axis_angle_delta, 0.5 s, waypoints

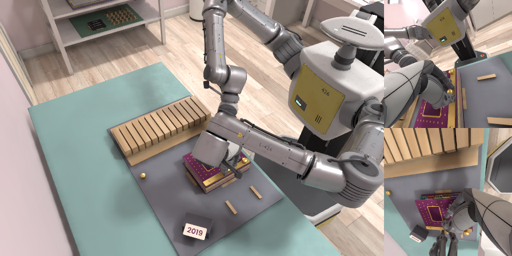R 579 28 84, 62 76 -18, -12 -14 -98, 0, tips 17 39 134, 17 63 135, 7 47 80, -11 43 71. L 590 122 69, 0 -1 -100, 87 50 -1, 10, tips 16 -34 134, 26 -60 135, 6 -60 135, -11 -47 60. Base. Camera 935 540 853, -30 -59 -75, -89 45 1

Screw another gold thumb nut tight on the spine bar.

right position: 0.0 -0.1 -0.3; rotation: 0.65 -0.75 -0.08 0.5; gripper: 0.1; thumb: 0.0 0.0 0.0; index: 0.0 0.0 0.0; middle: 0.0 0.2 0.3; ring: 0.0 0.0 0.0
left position: 0.1 0.0 0.0; rotation: 0.08 0.00 1.00 7.6; gripper: 1.2; thumb: 0.0 0.1 0.0; index: 0.0 -0.1 0.0; middle: 0.0 -0.1 0.0; ring: 0.0 0.0 0.0
base: 0.0 0.0 0.0
